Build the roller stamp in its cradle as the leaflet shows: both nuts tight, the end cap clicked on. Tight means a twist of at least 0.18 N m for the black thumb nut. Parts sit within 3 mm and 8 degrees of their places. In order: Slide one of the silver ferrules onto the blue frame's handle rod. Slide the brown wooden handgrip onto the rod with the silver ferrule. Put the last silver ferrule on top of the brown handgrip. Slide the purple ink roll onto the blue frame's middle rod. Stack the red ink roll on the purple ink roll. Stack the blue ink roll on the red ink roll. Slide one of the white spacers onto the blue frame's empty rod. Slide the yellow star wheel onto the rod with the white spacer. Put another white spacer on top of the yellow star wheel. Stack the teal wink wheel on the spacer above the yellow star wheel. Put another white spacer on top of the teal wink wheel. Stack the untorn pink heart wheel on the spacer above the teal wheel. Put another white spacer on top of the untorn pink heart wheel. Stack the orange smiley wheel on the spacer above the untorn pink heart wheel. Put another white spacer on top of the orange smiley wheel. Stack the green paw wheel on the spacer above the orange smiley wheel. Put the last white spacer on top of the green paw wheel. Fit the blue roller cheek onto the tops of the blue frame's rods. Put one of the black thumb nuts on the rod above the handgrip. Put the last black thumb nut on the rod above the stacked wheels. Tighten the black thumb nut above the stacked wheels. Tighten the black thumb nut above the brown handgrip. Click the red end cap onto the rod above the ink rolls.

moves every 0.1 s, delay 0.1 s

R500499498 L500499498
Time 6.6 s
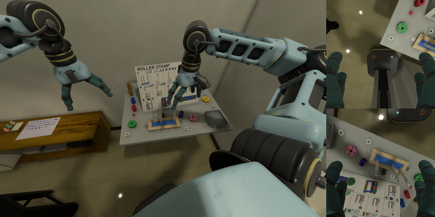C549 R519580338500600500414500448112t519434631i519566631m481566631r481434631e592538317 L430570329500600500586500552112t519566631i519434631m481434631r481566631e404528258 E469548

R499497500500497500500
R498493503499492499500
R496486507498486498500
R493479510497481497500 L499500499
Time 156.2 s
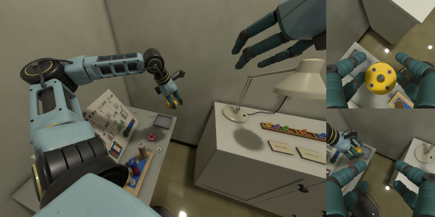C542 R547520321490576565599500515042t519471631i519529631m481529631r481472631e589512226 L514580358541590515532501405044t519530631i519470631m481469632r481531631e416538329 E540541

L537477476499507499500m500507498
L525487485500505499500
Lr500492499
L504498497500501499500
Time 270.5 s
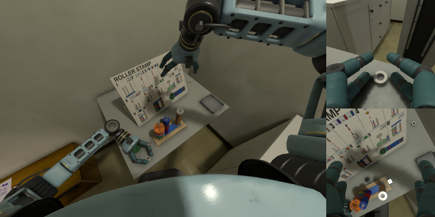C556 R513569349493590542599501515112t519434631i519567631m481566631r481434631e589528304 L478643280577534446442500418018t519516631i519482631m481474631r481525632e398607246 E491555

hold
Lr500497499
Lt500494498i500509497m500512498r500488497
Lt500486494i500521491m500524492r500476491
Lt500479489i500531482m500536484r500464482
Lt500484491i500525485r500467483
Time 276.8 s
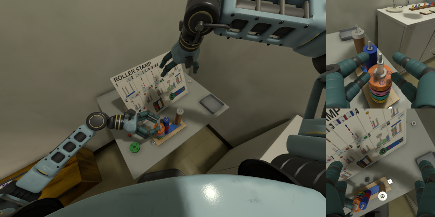C556 R513569348493591542599501515112t519434631i519567631m481566631r481434631e589528304 L487611307593534509509500400039t519528631i519473631m481473631r481527631e391602242 E491555

L454520480500495500500t500509500m500489500
L458534476500494501500
L462543473499492502500
L465543472499491504500
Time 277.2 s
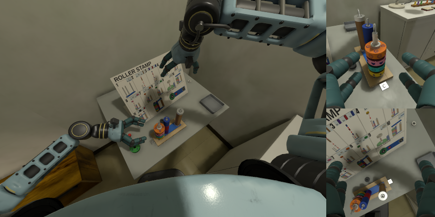C556 R513569348493591542599501515112t519434631i519567631m481566631r481434631e590528304 L472618301593535515515500401063t519540631i519461631m481461631r481539631e383594229 E491555

L470537475499491505500
L477528480499493505500e490476479
L487517487499496504500
hold
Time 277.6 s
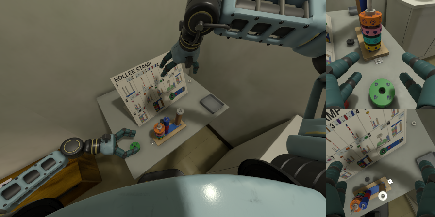C556 R513569349493591542599501515112t519434631i519567631m481566631r481434631e590528304 L462630294589539523525500403063t519540631i519460631m481460631r481540631e379586217 E491555

hold
hold
L500500499
L500502499
L500512499500499500500
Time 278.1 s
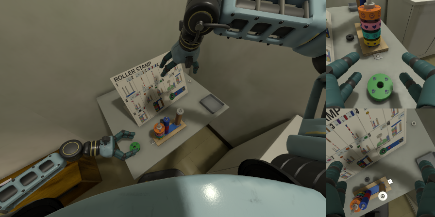C556 R513569348493591542599500515112t519434631i519567631m481566631r481434631e589528304 L461631293588541524526500403063t519540631i519460631m481460631r481540631e378583216 E491555

L501522499
L501528499
L501526499
L501517499
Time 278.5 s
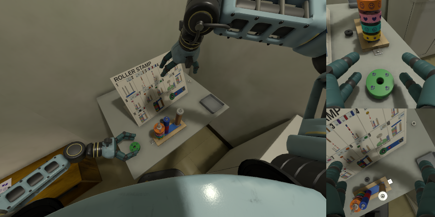C556 R513569348493591542599500515112t519434631i519567631m481566631r481434631e589528304 L461637293588540524527500404063t519540631i519460631m481460631r481540631e381588216 E491555

hold
hold
Lt500495500i500505500m500505500r500495500
hold
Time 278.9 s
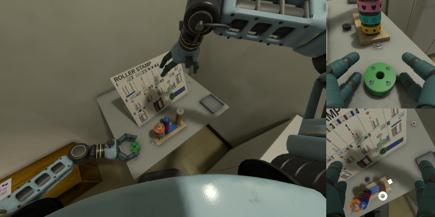C556 R513569349493591542599500515112t519434631i519567631m481566631r481434631e589528304 L461642293588541524527500404063t519540631i519460631m481460631r481540631e383590215 E491555

Lt500495500i500505500m500505500r500495500
Lt500495500i500505500m500505500r500495500
Lt500495500i500505500m500505500r500495500
Li500505500m500505500r500495500
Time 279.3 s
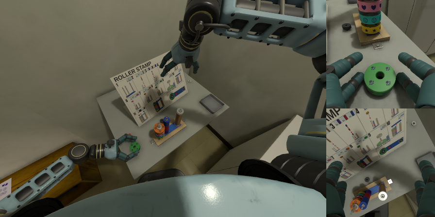C556 R513569349493591542599500515112t519434631i519567631m481566631r481434631e589528304 L461642293588541524527500404051t519533631i519466631m481466631r481534631e383590216 E491555

Lt500492499i500512498m500513498r500487498
Lt500484496i500525493m500525493r500475493
L500498499t500481494i500529490m500531489r500469489
L500491499t500505501i500493502m500501500r500499500
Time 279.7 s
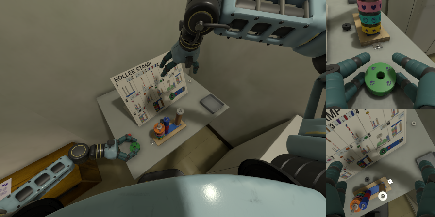C556 R513569349493591542599500515112t519434631i519567631m481566631r481434631e589528304 L461642293588541524527500404022t519521629i519482628m481470631r481531631e383590216 E491555

L500484499
L500479500t500514504
L501480500
L501487499r500497500
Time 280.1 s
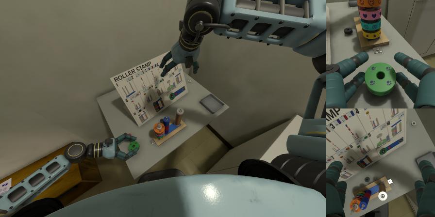C556 R513569349493591542599500515112t519434631i519567631m481566631r481434631e589528304 L461637293588541524527500404040t519529631i519473631m481468631r481532631e381587216 E491555

Lm500503500
L501498499r500496500
Lm500504500
Lr500496500
Lr500495500
L501496501500501500500m500505499r500495499
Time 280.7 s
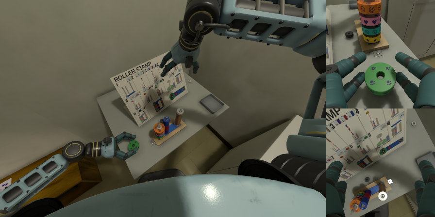C556 R513569349493591542599500515112t519434631i519567631m481566631r481434631e589528304 L461634293588541524527500404043t519530631i519470631m481468631r481532632e380586216 E491555

L505486506500504500500
L511472513500507500500r500495499
L518458520500510500500m500505499r500494499
L523449524500512500500
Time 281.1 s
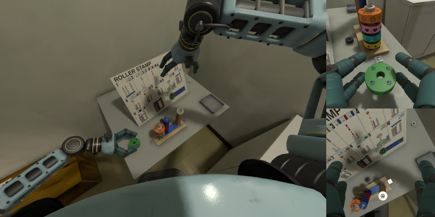C556 R513569349493590542599500515112t519434631i519567631m481566631r481434631e590528304 L464629296589541520522500402043t519530631i519470631m481469631r481532631e379586219 E491555

L527444525500513500500m500506499
L530443524500513500500
L533444523500512500500r500493499
L535448521501510500500
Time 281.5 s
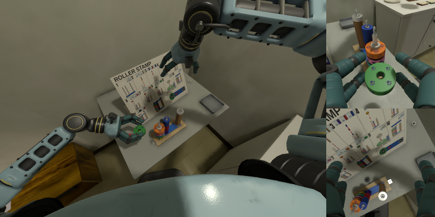C556 R513569348493590542599500515112t519434631i519567631m481566631r481434631e589528304 L473610304591541505506499400043t519530631i519470631m481469631r481531631e382592234 E491555

L537459515501507499500m500507499r500493498
L538472508
L538486500500500499500r500492498
L534496496501497499500
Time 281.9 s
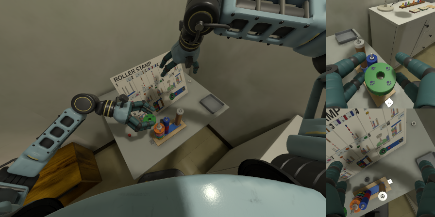C556 R513569348493591542599500515112t519434631i519567631m481566631r481434631e589528303 L486597309591541498498499400043t519530631i519470631m481469631r481531631e389597251 E491555

L523500495r500492499
Lm500508499
hold
L500500499500500500500
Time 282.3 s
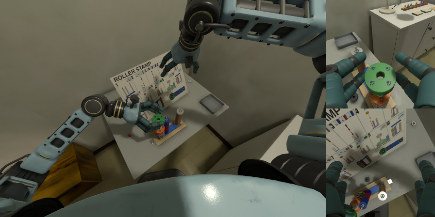C556 R513569348493590542599501515112t519434631i519567631m481566631r481434631e589528304 L493597308591541500500500400043t519530631i519470631m481469631r481531631e392599255 E491555

Lr500491499
Lm500509499
L500502499
L500509499
L500517500
L500523500r500490499
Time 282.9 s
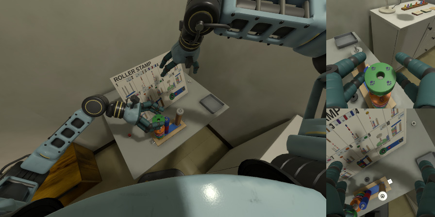C556 R513569348493591542599501515112t519434631i519567631m481566631r481434631e589528304 L493598308591541500500500400043t519530631i519470631m481469631r481531631e393599255 E491555

L500525499
L501525498m500510498
L501523499t500507500i500492500m500502499r500497499
L500515499t500508500m500500499r500500499
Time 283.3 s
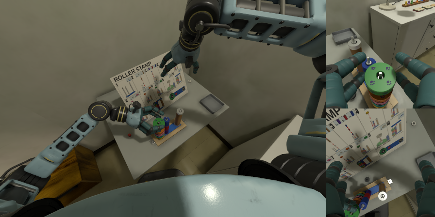C556 R513569348493591542599501515112t519434631i519567631m481566631r481434631e589528304 L493606308591540500500500400043t519530631i519470631m481469631r481531632e393601252 E491555

Lm500499499r500501499
Lm500498500r500502499
Li500498500m500498500r500502500
Lm500496500r500503500
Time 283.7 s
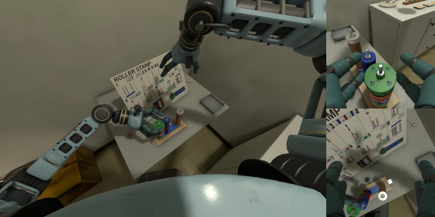C556 R513569348493591542599501515112t519434631i519567631m481566631r481434631e589528304 L493610308591540500500500400058t519537631i519463631m481467631r481533631e394602251 E491555

Lm500496500r500504500
Lm500496500r500504500
hold
hold
R506500512t500507500i500492500m500493500r500507500 L491494499
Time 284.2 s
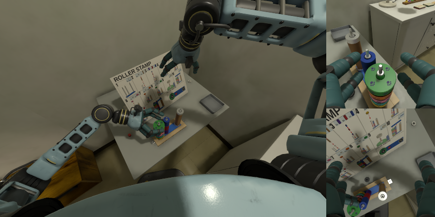C556 R513569348493591542599501515112t519434631i519567631m481566631r481434631e589528304 L493610308591541500500500400059t519538631i519462631m481463631r481537631e394602251 E491555

R513500526t500512500i500488500m500488500r500512500 L479489499
R520500543502499500500i500489500 L463486501
R525499552504499500500t500510499i500489499m500490499r500510499 L451488503
R528499557506499500500t500511499i500489499m500490499r500510499 L444494504
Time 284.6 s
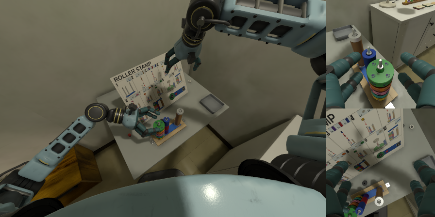C556 R516569356493590542599501516096t519445632i519557632m481556632r481444632e590529304 L487607308591541501501500400059t519538631i519462631m481462631r481537631e390599249 E491555

R530499559508499501500t500511500i500489500m500489500r500511500 L442500506
R530500559510499502500t500512500i500488500m500488500r500512500 L442505507
R531501558512498502500t500513500i500487500m500488500r500512500 L444506507
R531502558514498502500t500512500i500488500m500488500r500512500e504508500 L452505506
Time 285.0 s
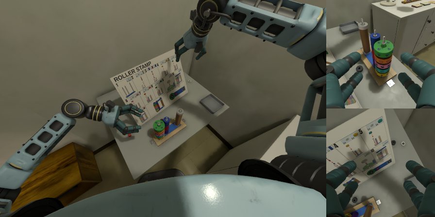C556 R526569376491587548598500517071t519457631i519545631m481545631r481455631e591533305 L467606310591541501501500400059t519538631i519462631m481462631r481537631e383593242 E491555

R531502558516498503500t500512500i500488500m500488500r500512500e503509501 L463504504
R532504557517498503500t500505500i500489500m500488500r500512500 L478503502
R532506556518498504500t500505500i500495500m500495500r500505500 L490501501
R532510555520498504500i500495500m500495500r500505500 L497500500
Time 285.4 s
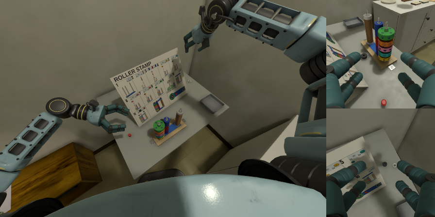C556 R536570397487578561598501520044t519471631i519531631m481531631r481469631e592536305 L453608312591540500500500400059t519538631i519462631m481462631r481537631e381590239 E491555

R532515553521497504500t500507499i500491498m500491498r500509498
R529523547522497505500t500501500i500499500m500498500r500502500
R526531540522497505500i500499500m500499500r500501500
R520543528520498505500i500502501
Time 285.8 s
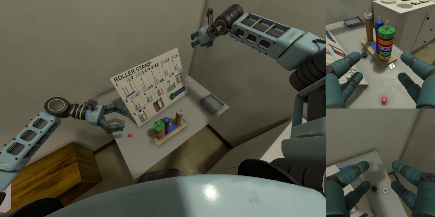C556 R546574416482562576597500523032t519476631i519524630m481524631r481476630e593543306 L452608312591541500500500400059t519538631i519462631m481462631r481537631e380590239 E491555

R514553517517498504500
R507562505513498503500m500501500
R502567498510499503500
R497568493508499502500
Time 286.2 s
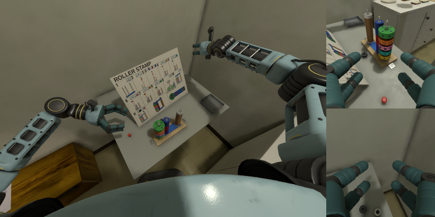C556 R552591424477545586597500525036t519474631i519526631m481525631r481475631e593554306 L452608312591541500500500400059t519538631i519462631m481462631r481537631e380590239 E491555

R495568491506499502500
R495567489505499501500e486566488
R495565488504500501500e480568484
R498558489504501501500e477561483
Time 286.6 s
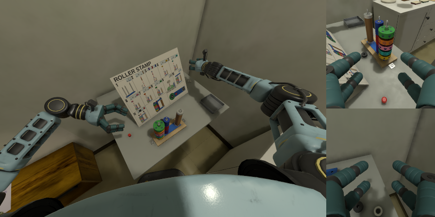C556 R550614422475538589596500527036t519474631i519526631m481526631r481475631e591573304 L452608312591541500500500400059t519538631i519462631m481462631r481537631e380590239 E491555

R499546490e477547485
R499529493e483529491
Re490514496
hold
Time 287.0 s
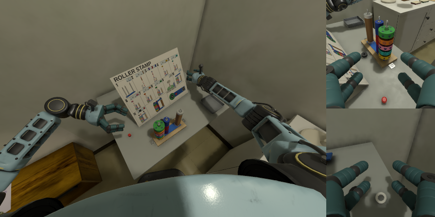C556 R549631419475535590596500527036t519474631i519526631m481526631r481475631e585590299 L452608312591541500500500400059t519538631i519462631m481462631r481537631e380590239 E491555

hold
R500499499
R500500499
R500507499
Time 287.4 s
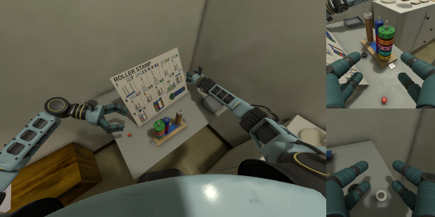C556 R549632419475534591597500526036t519474631i519526631m481526631r481475631e584591299 L453608313591541500500500400059t519538631i519462631m481462631r481537631e380590239 E491555

R500515499
R500521500
R500522499
R500520499
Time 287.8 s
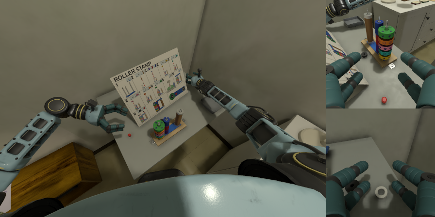C556 R549637419475534591596500526036t519474631i519526631m481526631r481475631e581593299 L453608313591541500500500400059t519538631i519462631m481462631r481537631e380590239 E491555

R500518498
R500511499
hold
hold
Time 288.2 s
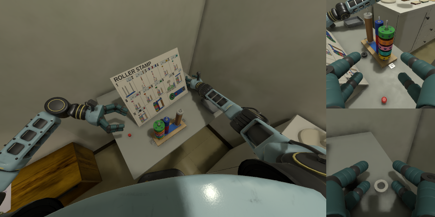C556 R550643420475534591596500526036t519474631i519526631m481526631r481474631e577595300 L453608313591541500500500400059t519538631i519462631m481462631r481537631e380590239 E491555

Rt500505500i500494500m500495500r500505500
hold
Rt500505500
Rt500505500i500494500m500495500r500505500
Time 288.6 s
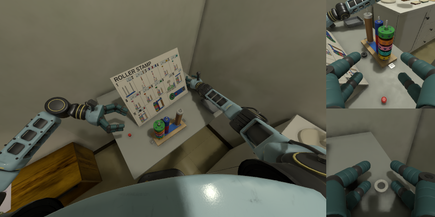C556 R549643420475534591596500526028t519478631i519522631m481525631r481476631e576595300 L453608313591541500500500400059t519538631i519462631m481462631r481537631e380590239 E491555

Rt500505500m500495500r500506500
Rm500494500
Rm500494500r500506500
R501503499t500502500i500497499m500496499r500504499
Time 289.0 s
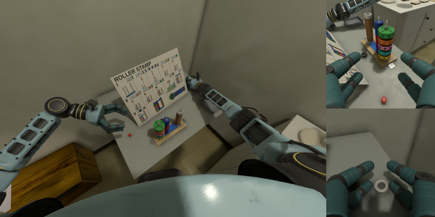C556 R549643420475534591596500526018t519483631i519517631m481521632r481479632e576595300 L453608313591541500500500400059t519538631i519462631m481462631r481537631e380590240 E491555

R501501499t500506498i500491497m500490497r500510497
R501494499t500499500i500501500m500495499r500504499
R501485499t500498500i500502500m500495499
R500478499t500497501r500502500e511499495
R500476498i500502501m500496500e509501494
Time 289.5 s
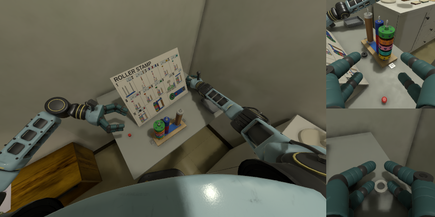C556 R550641419475535591597500526014t519484631i519514630m481518631r481482631e578594299 L453608313591541500500500400059t519538631i519462631m481462631r481537631e380590239 E491555

R500483497e505501496
R500491498r500503499
Rm500496499r500504499
hold
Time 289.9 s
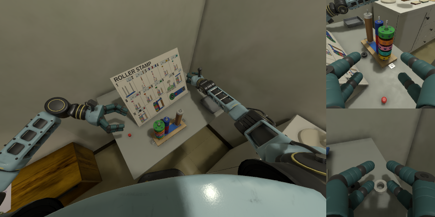C556 R550635419475535591597500526017t519483631i519516631m481518632r481482632e581595298 L453608313591541500500500400059t519538631i519462631m481462631r481537631e380590239 E491555

hold
R499484502
R498468504500499500500m500495498r500505499e507491503
R497450507500498500500
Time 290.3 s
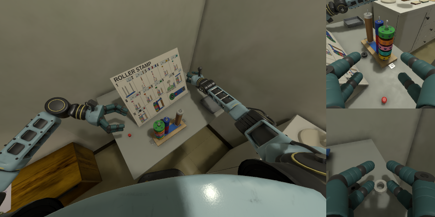C556 R549633420475534591597500526017t519483631i519516631m481517632r481482631e581594298 L453608312591541500500500400059t519538631i519462631m481462631r481537631e380590239 E491555

R494440507500496500500
R493433506500495500500r500505498
R491431504500493500500r500506498
R488431501500490500500
